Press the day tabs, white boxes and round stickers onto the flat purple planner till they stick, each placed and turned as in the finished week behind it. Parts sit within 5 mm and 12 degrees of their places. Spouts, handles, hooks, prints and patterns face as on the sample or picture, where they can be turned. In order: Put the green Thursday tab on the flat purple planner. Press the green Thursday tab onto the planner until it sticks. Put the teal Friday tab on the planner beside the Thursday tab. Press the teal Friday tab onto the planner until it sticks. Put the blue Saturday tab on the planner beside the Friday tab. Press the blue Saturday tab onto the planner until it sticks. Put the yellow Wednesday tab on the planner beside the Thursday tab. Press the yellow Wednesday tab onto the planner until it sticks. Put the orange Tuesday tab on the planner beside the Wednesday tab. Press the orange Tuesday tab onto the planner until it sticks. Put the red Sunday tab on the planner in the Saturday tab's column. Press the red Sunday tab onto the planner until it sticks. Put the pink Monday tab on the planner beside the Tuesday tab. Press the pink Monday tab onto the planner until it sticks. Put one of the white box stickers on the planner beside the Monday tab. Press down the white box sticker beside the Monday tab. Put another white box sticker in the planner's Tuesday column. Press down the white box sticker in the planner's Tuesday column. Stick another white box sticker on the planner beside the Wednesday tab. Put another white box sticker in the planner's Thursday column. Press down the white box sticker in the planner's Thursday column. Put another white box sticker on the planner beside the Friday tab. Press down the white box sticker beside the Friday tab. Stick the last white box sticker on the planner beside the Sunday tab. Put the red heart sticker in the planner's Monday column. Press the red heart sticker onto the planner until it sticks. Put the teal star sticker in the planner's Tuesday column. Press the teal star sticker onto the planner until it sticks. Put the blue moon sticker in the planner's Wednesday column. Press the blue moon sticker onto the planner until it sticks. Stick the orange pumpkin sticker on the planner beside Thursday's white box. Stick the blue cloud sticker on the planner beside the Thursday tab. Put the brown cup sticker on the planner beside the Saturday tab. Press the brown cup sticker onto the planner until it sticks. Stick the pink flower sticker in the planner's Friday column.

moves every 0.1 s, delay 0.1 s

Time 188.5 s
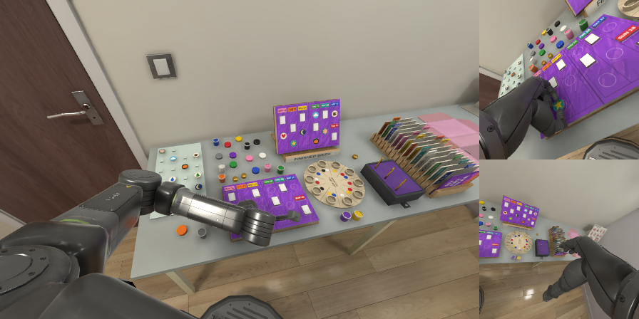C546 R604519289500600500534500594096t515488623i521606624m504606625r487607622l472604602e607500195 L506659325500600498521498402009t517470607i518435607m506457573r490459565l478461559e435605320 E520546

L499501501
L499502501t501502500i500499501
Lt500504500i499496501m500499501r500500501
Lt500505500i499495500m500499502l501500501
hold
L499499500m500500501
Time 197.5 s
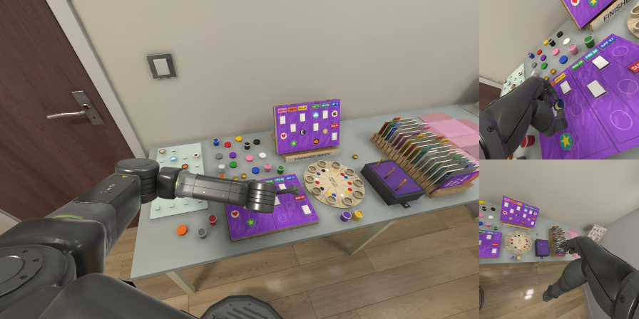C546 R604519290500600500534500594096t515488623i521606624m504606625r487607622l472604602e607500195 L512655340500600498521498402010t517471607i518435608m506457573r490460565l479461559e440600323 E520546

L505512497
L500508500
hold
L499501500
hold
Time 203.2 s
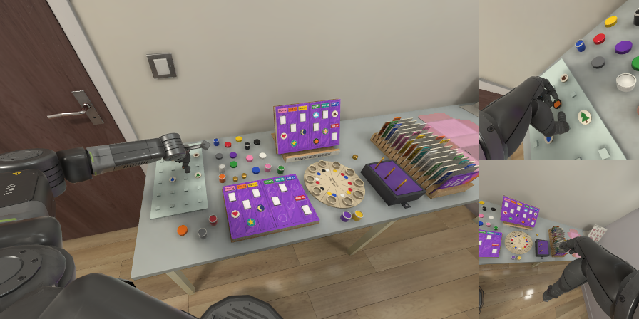C546 R605519289500600500534500594096t515488623i521606624m504606625r487607622l472604602e608500194 L441655388501600498521498402018t517476606i517430608m506456574r490460566l478461560e393579311 E520546

L488518508
L497514503
L500508500
L501504499
hold
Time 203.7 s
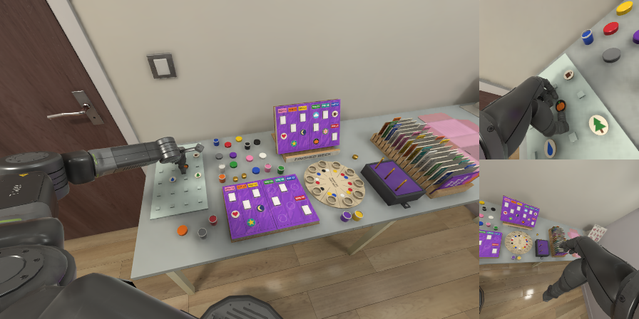C546 R605519289500600500534500594096t515488623i521606624m504606625r487607622l472604602e607500194 L437662390501600498521498402018t517476606i517430608m506456574r490460566l478461560e394581312 E520546

hold
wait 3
L502499500
hold
hold
hold
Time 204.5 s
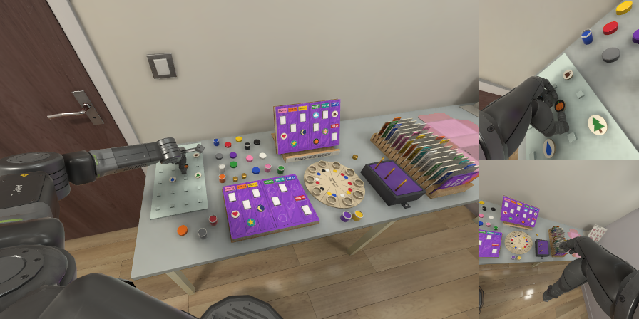C546 R605519290500600500534500594096t515488623i521606624m504606625r487607622l472604602e607500194 L438662390501600498521498402017t517476607i517431608m506456574r490460566l478461560e394581312 E520546

Lt500497500i500503500
Lt500499499i500502499
Lt500498499m500500499r500500498l501500498
Lt500497500i500503500m500500501r499500500l501500500
Lt500499500i500502500m500500499r500500499l500500499
Lm500500499r500500499l500500499
Li500502499m500500497r500499498
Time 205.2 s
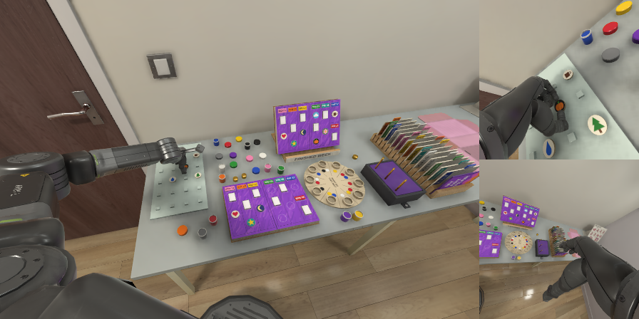C546 R605519290500600500534500594096t515488623i521606624m504606625r487607622l472604602e607500194 L438662390501600498521498402013t517473606i517434608m506456573r490460565l479461559e394581312 E520546

Lt500499500r500499498l500499498
hold
Lm500500503r500501502l500500502
Lt500499500i500501500m500500502r500501501l501501501
Lm501500500l501500500
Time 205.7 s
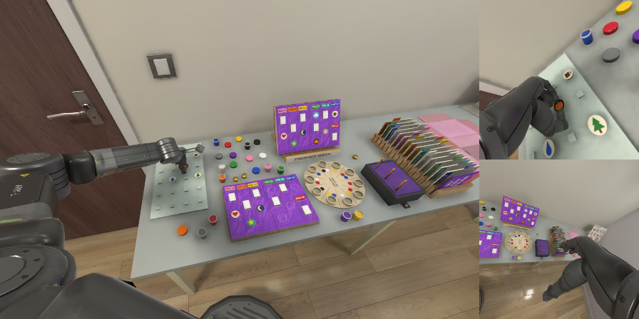C546 R605519290500600500534500594096t515488623i521606624m504606625r487607622l472604602e607500194 L438662390501600498521498402011t517472606i518435607m506456573r490460565l478461559e394581312 E520546

Lm500500498r500499498
Lt500499500i500501500
L500498499m500500499l500500499
Li500501500m500500499
L500496500
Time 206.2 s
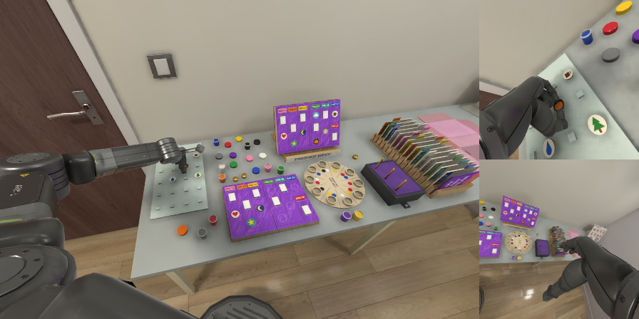C546 R605519289500600500534500594096t515488623i521606624m504606625r487607622l472604602e607500194 L438662389500600498521498402010t517471606i518436607m506456571r490459563l479460557e394581312 E520546

L501494500
L501492500
L500490500m500500501r500500501l500500501
L500489500
L500492500m500500502
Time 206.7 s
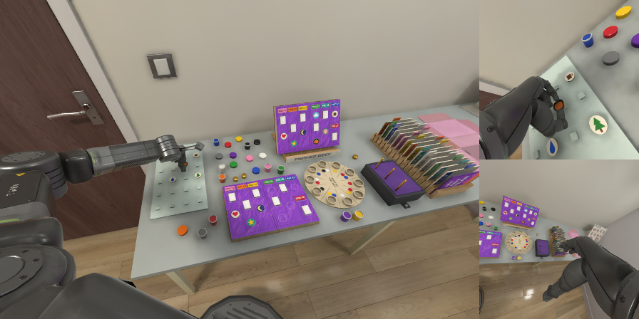C546 R605519290500600500534500594096t515488623i521606624m504606625r487607622l472604602e607500194 L438658389500600498521498402010t517471606i518436607m506456571r490459564l478460557e393580311 E520546

hold
Lr500500501
Ll501500501
hold
L502496499
L504491497
L513489492m500500501
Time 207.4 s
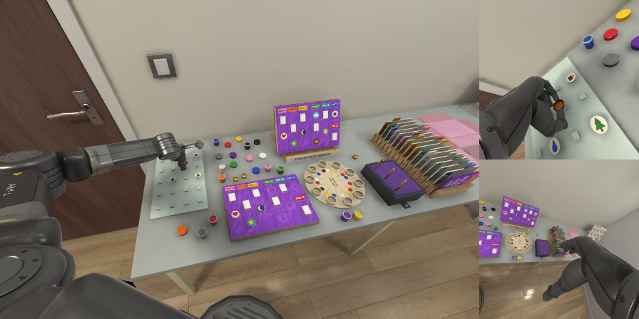C546 R605519289500600500534500594096t515488623i521606624m504606625r487607622l472604602e607500194 L439656389501600498521498402010t517471606i518436607m506457572r490459565l479460559e393579311 E520546

L525491484
L538495476
L546498471e513507509
L551499468
L552499468
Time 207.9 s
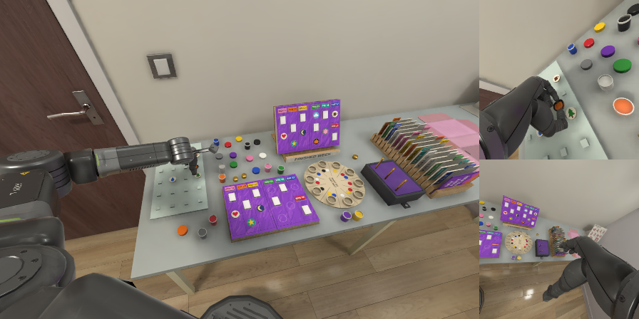C546 R605519289500600500534500594096t515488623i521606624m504606625r487607622l472604602e607500194 L457653378501600498521498402010t517471606i518436607m506457573r490459565l479460559e397581314 E520546

L551500468
L551500468e529515514
L551499468e533515514
L552499467e537516514
L551500468e540518512
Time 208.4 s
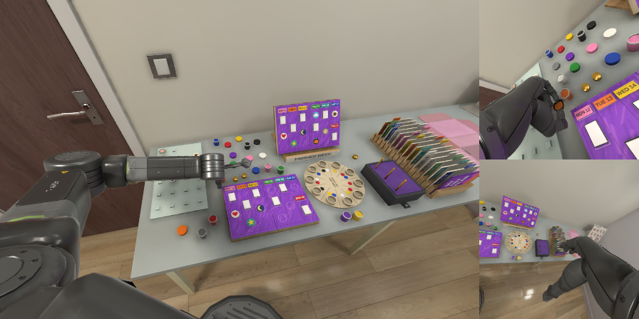C546 R604519289500600500534500594096t515488623i521606624m504606625r487607622l472604602e607500194 L480653363500600498521498402010t517471606i518436607m506457573r490459565l479460559e407588319 E520546

L551500468e543518510
L551499468e546518508
L551500467e549517506
L550501467e551516503
L550499468e552514500
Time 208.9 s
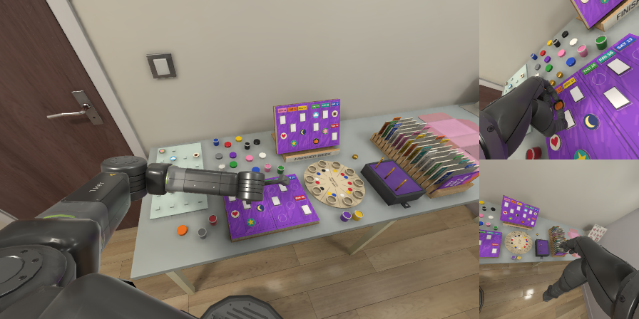C546 R604519289500600500534500594096t515488623i521606624m504606625r487607622l472604602e607500194 L508653345500600498521498402010t517471606i518436607m506457573r490459565l479460559e434598324 E520546

L549499469e553513497
L548501469e552512494
L542504473
L534507478500500500500
L522511486
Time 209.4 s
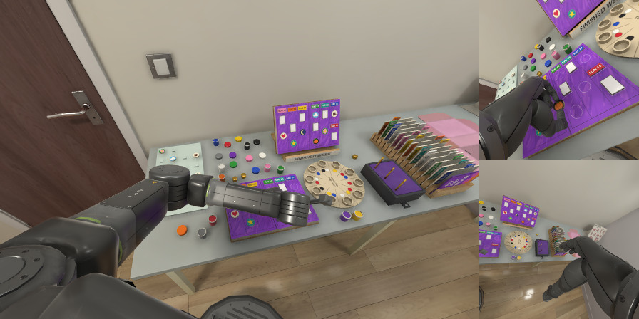C546 R604519289500600500534500594096t515488623i521606624m504606625r487607622l472604602e607500195 L528654332500600498521498402010t517471606i518436607m506457573r490459565l479460559e453603322 E520546

L510512493
L501510498
L499506500
hold
hold
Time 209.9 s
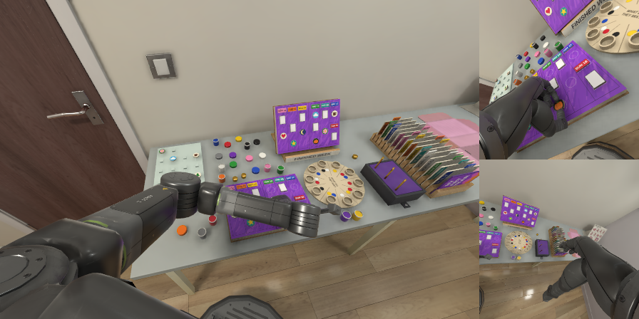C546 R604519290500600500534500594096t515488623i521606624m504606625r487607622l472604602e607500195 L533659330500600498521498402010t517471606i518436607m506457573r490459565l479460559e460606319 E520546

L499500500
hold
hold
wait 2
L499499501
L498499501
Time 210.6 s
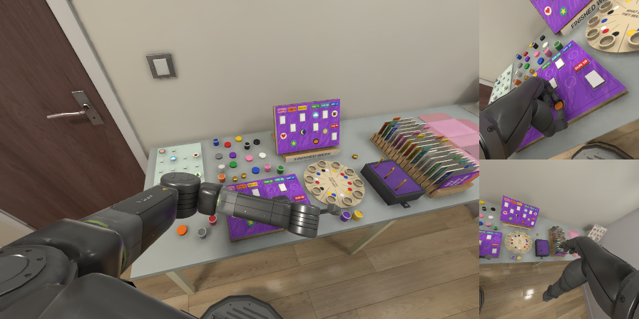C546 R604519290500600500534500594096t515488623i521606624m504606625r487607622l472604602e607500195 L533659330500600498521498402010t517471606i518436607m506457573r490459565l479460559e460606319 E520546

hold
hold
hold
L499500500t500501500i500500501
L499501500t500502500i499497500r500501501
Lt500504501i499495500m500500501l500501501
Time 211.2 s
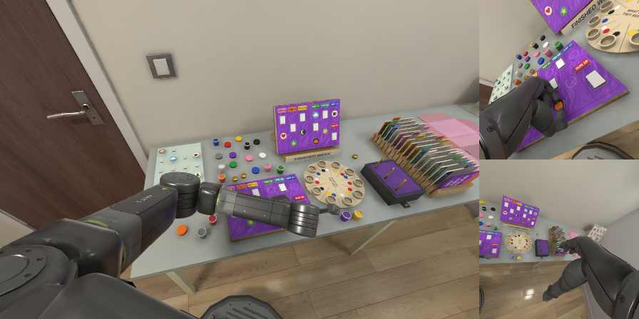C546 R604519290500600500534500594096t515488623i521606624m504606625r487607622l472604602e607500195 L532660330500600498521498402010t517472606i518436608m506457573r490459565l479460559e459606319 E520546

Lt500504500i499494500
hold
hold
L499498500
L499496500
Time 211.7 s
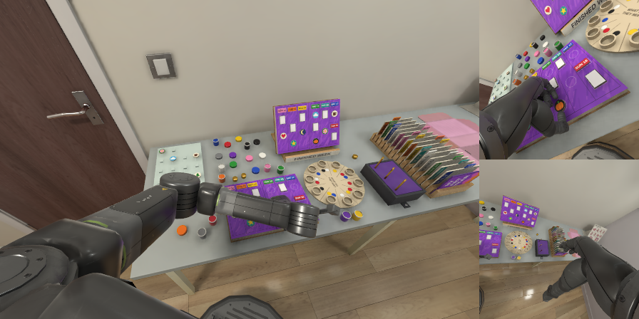C546 R604519290500600500534500594096t515488623i521606624m504606625r487607622l472604602e607500195 L532660330500600498521498402018t517476606i517430608m506457574r490460566l479461559e459606319 E520546

L500493500499500500500
L500491498498500499500
L502493490496500499500
L503496483494500499500e504501498
L503501484e505502498
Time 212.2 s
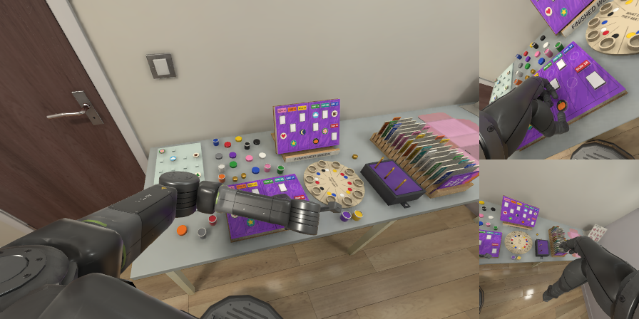C546 R604519290500600500534500594096t515488623i521606624m504606625r487607622l472604602e607500195 L533657327501600494521494402018t517476606i517430608m506457574r490460566l479461559e460606319 E520546

L501503491e503501498
L500506497
L499505500
L499505501
L499504500
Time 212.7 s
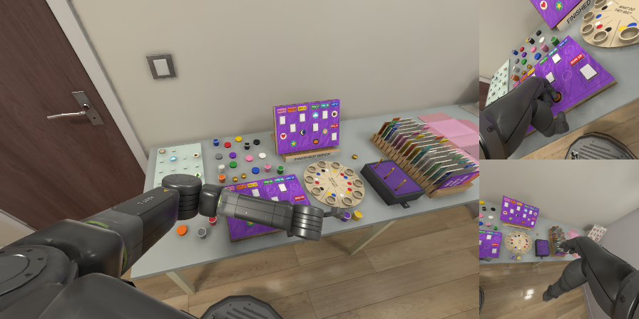C546 R604519290500600500534500594096t515488623i521606624m504606625r487607622l472604602e607500195 L534659324501600492521492403017t517476606i517430607m506457574r490460566l479461559e461607318 E520546

L499504500
L499503500499500500500
L499503500
hold
Li500499502
L499500500
L498494500
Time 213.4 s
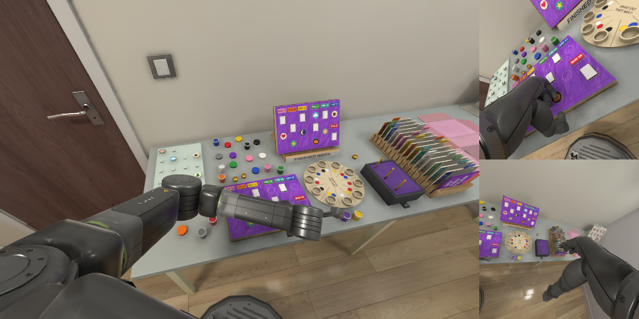C546 R604519290500600500534500594096t515488623i521606624m504606625r487607622l472604602e607500195 L534659324502600492521492403017t517476606i517431607m506457574r490460566l479461559e461607318 E520546

L492489504
L481484513
L469486522i500500499
L459491529e458488512
L453496532501500500500e452487510
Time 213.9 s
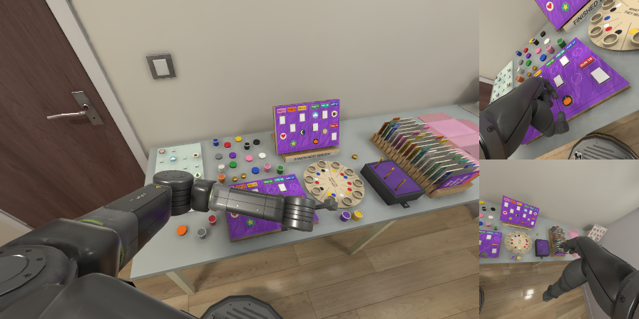C546 R604519290500600500534500594096t515488623i521606624m504606625r487607622l472604602e606500195 L525654330501600491521491403018t517476606i517430608m506457574r490460566l479461559e449604322 E520546

L452499532e451486507
L452499533e451486503
L453499533501500500500e453485500
L452499533e454485497
L452500532501500500500e457484495
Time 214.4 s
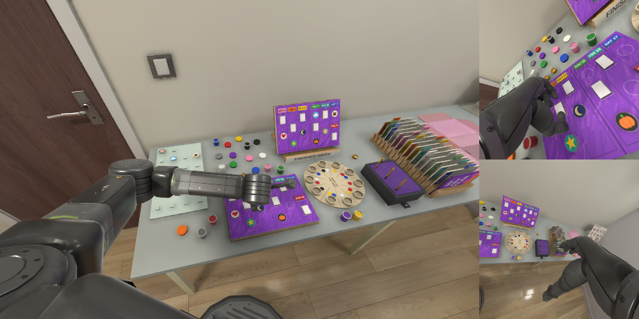C546 R605519289500600500534500594096t515488623i521606624m504606625r487607622l472604602e607500194 L502653346501600493521493402018t517476606i517430607m506457574r490460566l479461559e425596323 E520546

L452500533
L452499533501500500500
L453499532
L453500532501500501500
L453500533e472483490
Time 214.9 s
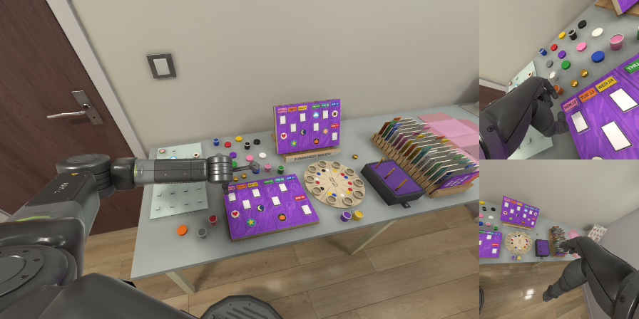C546 R605519289500600500534500594096t515488623i521606624m504606625r487607622l472604602e607500194 L479653362501600494521494402018t517476606i517430607m506457574r490460566l479461559e407588318 E520546

L452499533502500500500e474482490
L452498533
L453500532
L453500533501499500500
L452499533
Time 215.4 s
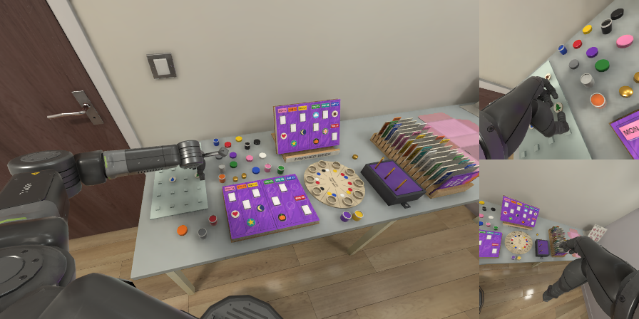C546 R605519289500600500534500594096t515488623i521606624m504606625r487607622l472604602e607500194 L455654378501600496521496402018t517476606i517430607m506457574r490460566l479461559e396582313 E520546

L453499533501500501500
L453499532e493491497
L455500532502500500500e496493499
L456502531e498496499
L464508525e503502502
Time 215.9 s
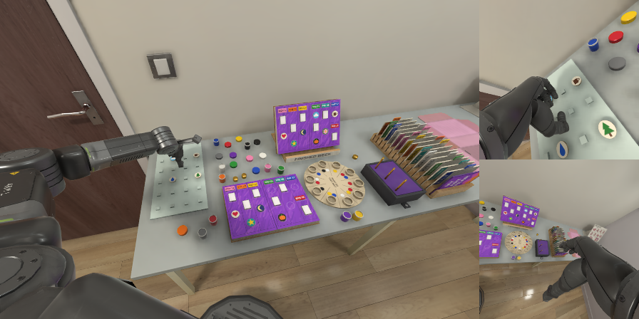C546 R605519289500600500534500594096t515488623i521606624m504606625r487607622l472604602e607500194 L432654395501600497521497402018t517476606i517430607m506457574r490460566l479461559e393578311 E520546

L474514518
L485517510
L494515504
L499510501
L502505500
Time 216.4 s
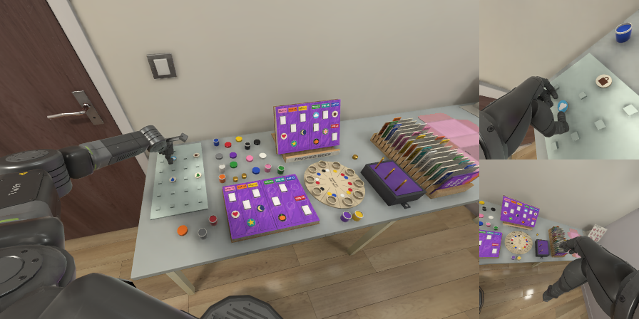C546 R605519290500600500534500594096t515488623i521606624m504606625r487607622l472604602e608500194 L422661401501600498521497402018t517476606i517430607m506457574r490460566l479461559e396581313 E520546

L501502499
hold
hold
L500499500
hold
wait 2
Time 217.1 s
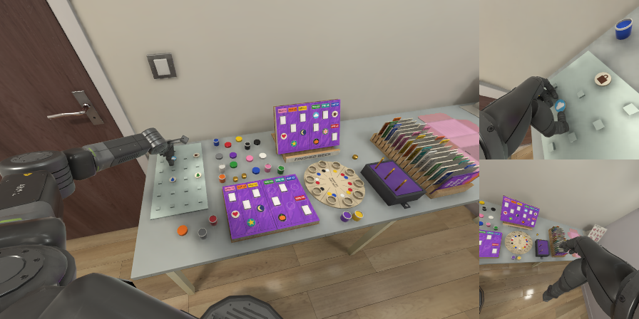C546 R605519290500600500534500594096t515488623i521606624m504606625r487607622l472604602e608500194 L422662401501600498521498402018t517476606i517430607m506457574r490460566l479461559e396582313 E520546

hold
L502498499
hold
L501499500
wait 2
Lt500497500i500503500
Lt500495500i500505500
hold
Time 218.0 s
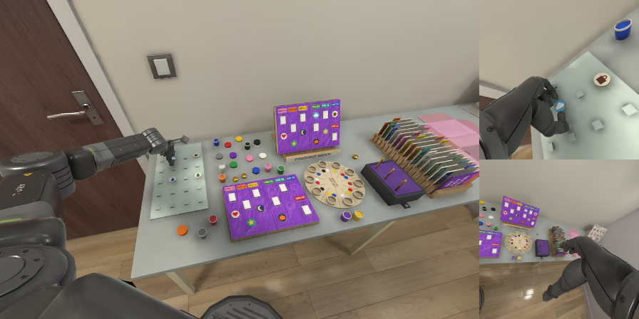C546 R605519290500600500534500594096t515488623i521606624m504606625r487607622l472604602e608500194 L422662401501600498521498402014t517474606i517432608m506457574r490460566l479461559e396582313 E520546

Lt500499500i500501500m500500499l500499499
Lm500500498r500499498l500499498
Li500500499m500500497
Li500502500m500500501r500500501l500500501
Lt500499500r500500501
